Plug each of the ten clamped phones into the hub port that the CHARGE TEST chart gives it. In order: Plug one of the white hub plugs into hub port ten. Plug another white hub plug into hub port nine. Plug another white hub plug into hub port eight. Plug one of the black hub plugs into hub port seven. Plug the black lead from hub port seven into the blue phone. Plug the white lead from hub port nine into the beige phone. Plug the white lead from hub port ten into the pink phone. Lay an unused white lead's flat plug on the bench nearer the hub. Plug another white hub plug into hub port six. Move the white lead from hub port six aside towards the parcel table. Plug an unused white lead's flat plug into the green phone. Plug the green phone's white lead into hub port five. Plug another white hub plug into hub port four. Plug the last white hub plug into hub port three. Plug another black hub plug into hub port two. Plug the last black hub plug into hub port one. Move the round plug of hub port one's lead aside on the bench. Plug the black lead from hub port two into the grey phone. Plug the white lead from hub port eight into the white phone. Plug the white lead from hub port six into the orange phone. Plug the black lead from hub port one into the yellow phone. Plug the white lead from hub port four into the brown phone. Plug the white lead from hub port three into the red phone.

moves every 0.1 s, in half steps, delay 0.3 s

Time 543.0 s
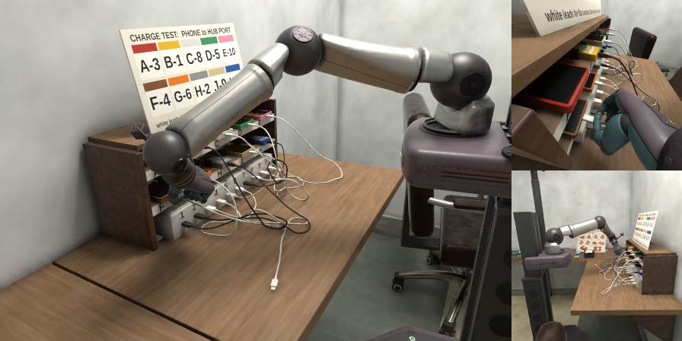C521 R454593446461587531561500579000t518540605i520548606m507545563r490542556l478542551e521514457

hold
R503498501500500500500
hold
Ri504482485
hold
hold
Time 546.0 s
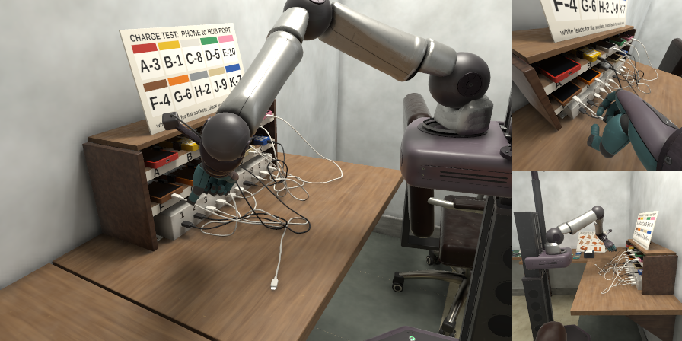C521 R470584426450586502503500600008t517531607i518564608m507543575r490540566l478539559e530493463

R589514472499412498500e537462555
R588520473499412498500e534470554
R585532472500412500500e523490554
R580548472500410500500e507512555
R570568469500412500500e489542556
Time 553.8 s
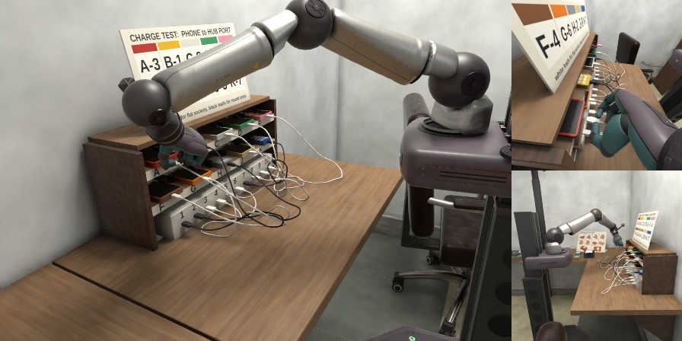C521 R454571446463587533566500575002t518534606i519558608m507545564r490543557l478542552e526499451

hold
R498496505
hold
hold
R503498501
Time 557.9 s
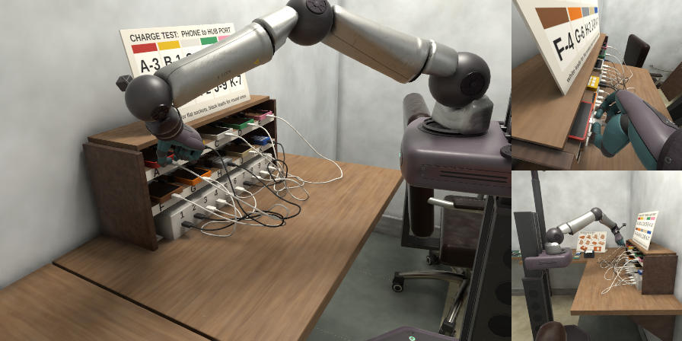C521 R451570449463588530563500578004t516533607i518559608m507545563r490543556l478542551e526499453

Rm500498507r500499503l500499503
Rm500499509r500498507l501498506
Rt501500500
Rm499501504r500500504l500500502
Rr500500502l500500502
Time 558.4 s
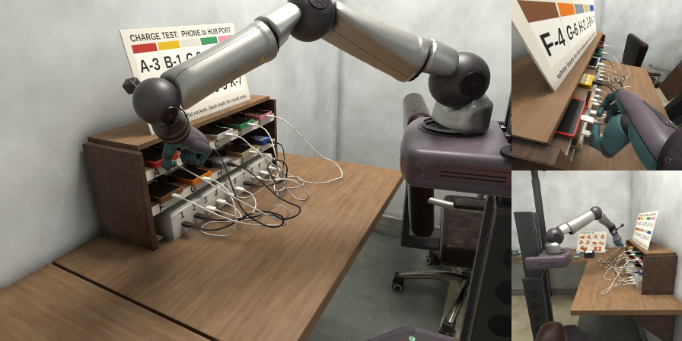C521 R454571446463588530563500578007t517531607i518563608m507543570r490542560l478540554e527497453

R503504501r500500502
R503508501t500505500i500495500m500500501r500499502l501499503
R503508501
Ri500494500
Ri501494500
Ri501494500
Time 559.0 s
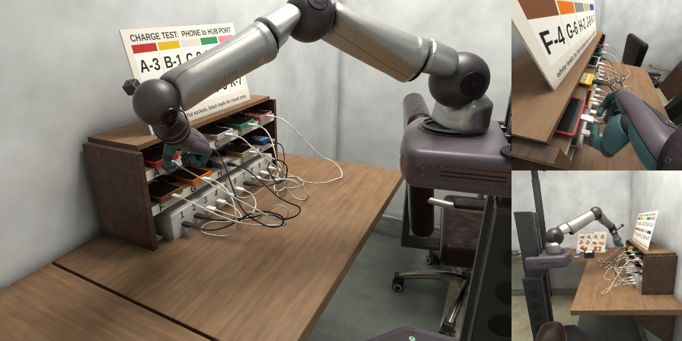C521 R454572446463588530563500578004t517533607i518561608m506544574r490541566l479539559e527498453

Rt500501499i501494499
Rt500502500i501494499
Rt500498499i501494498
Rt500498500
Rt501505498i501495497
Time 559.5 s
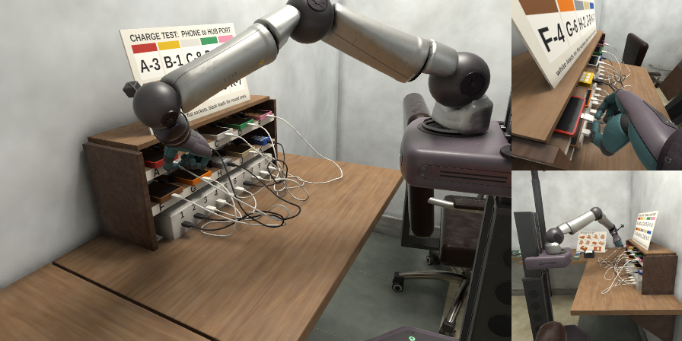C521 R454573446463588530563500578000t517536607i519554609m506543574r490540566l479539560e527498453

Rt502514494i502490493m500500498r500500498l500501498
R501494502t503521488i504484487m500500497r500500497l500500497
R501490502t503522485i504482485m500500497l501500497
R501488502m500500497r500500497l501500497
R500488504t503521485m500500497r500500497
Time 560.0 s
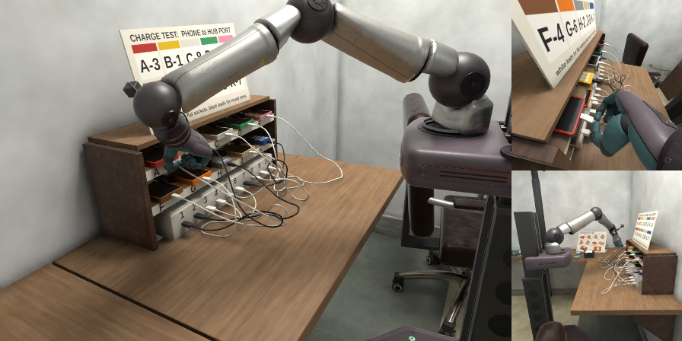C521 R454573446463588530563500578000t518538606i519550607m506544572r490540564l479539558e527498453

R496492509t503521485m500500497l500500498
R490496515i504481484m500500497r500500497l500500498
R486498517m500500497l500500498
R484500520m500500497r500501497l500501498
Rm500500497l500501498
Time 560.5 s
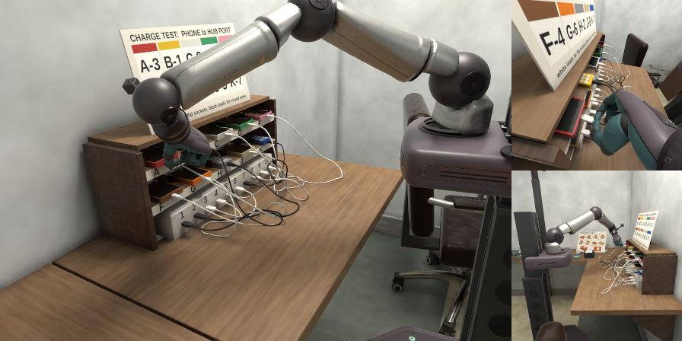C521 R454571446463588530563500578000t518539606i520550607m506544568r491540560l479539554e527498453

Rm500500497
R489500513t503521486i504481485m500501498r499501499l500501499
Rr499501499l500501499
Rm500501499
Rr500501499l500501499
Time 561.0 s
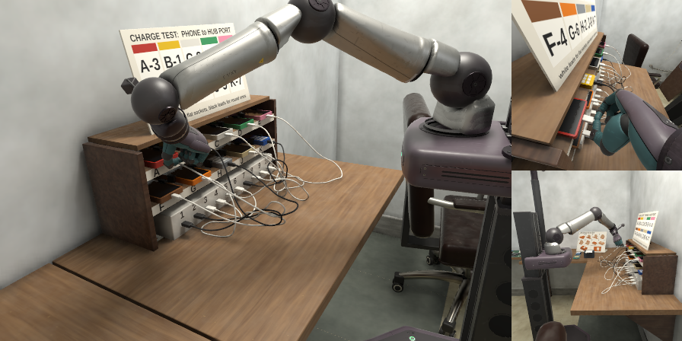C521 R454571446463588530563500578000t518539606i520550607m506544564r491541557l479540552e527498453

hold
R499500503500500500500r500501499
hold
hold
hold
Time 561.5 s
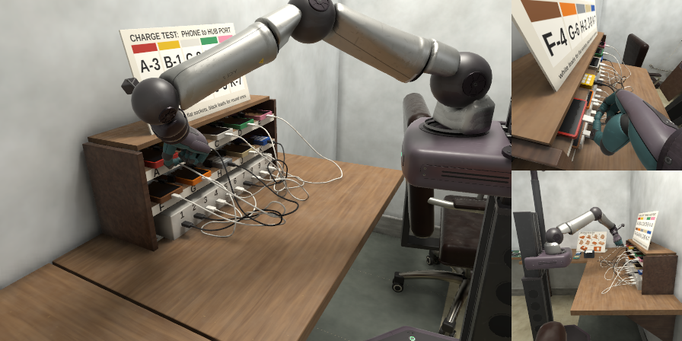C521 R454571447462588530563500578000t518540606i520550607m506545563r490542556l478542551e527498453

hold
R503498501
hold
hold
hold
R503498501
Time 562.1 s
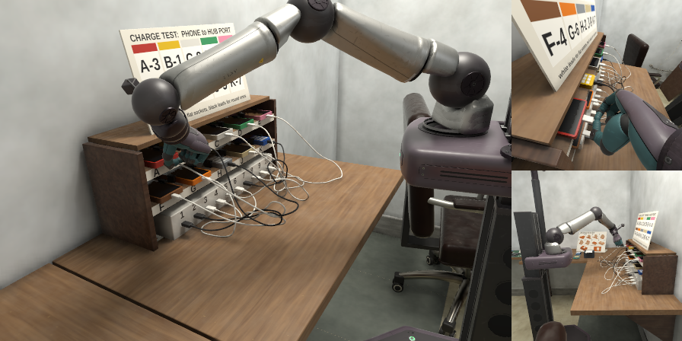C521 R454571447463588530563500578000t518539606i520550607m506545562r490543556l478542551e527498453

Rt503521485
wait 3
Rt503517488i504485488m500500502r500500501l500499501
Rt501506495i501497496m500498504r500497503l501498503
Rt500496499i499509500m500500507r500498506l501498507
Rt500494500i498510500m500499509l501498507
Rt500493501i498510501r500500504
Rt500496501i499505501m500500505
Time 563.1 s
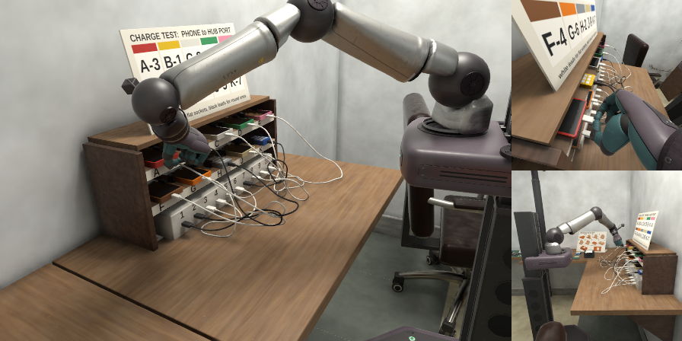C521 R454571446463588530563500578000t518538605i519554607m506544568r490540560l479540555e527498453

Ri500501500r500500502l500500502
Ri500499500m500500501r500500502
R504492500r500500502l500500501
R508482498t500497500i499504500r500500502
R521468489t499486501i498515500
R540454478t498486501
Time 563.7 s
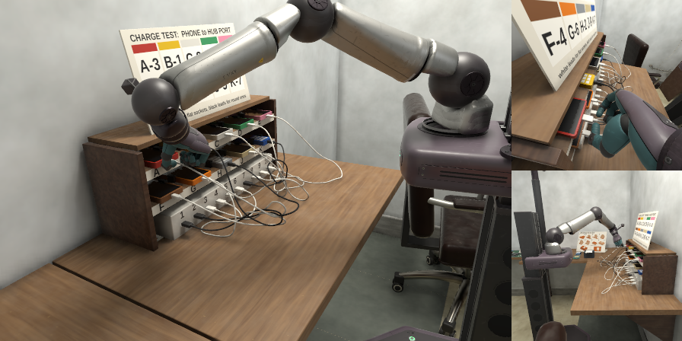C521 R454571446463588530563500578004t517533606i518561608m506544574r490540565l479539560e527498453

R563440466t499490500
R580430454t500496499
R590430448e549426485
R592438447t500499500e551428477
R584454454
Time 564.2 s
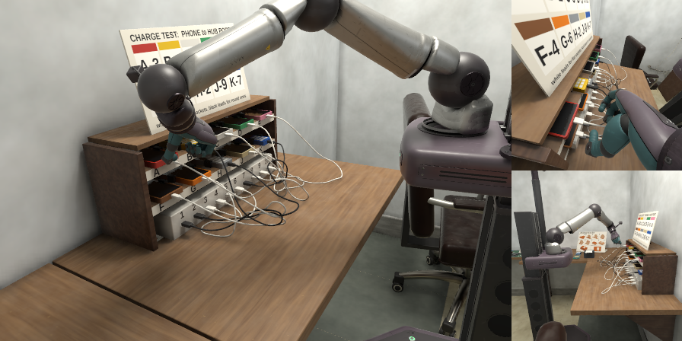C521 R461563442462588530563500578025t516519607i516576608m506544574r490540566l479539560e532488454

R572468461
R547482474
R526490488
hold
hold
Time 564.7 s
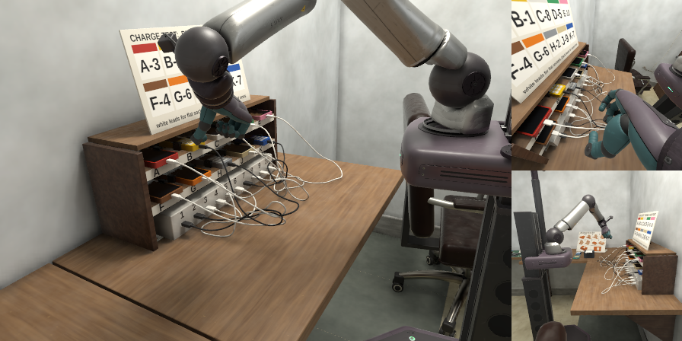C521 R479552431462588530563500578026t516518606i516576608m506544574r490540566l479539560e541476450

R503498501
hold
hold
hold
hold
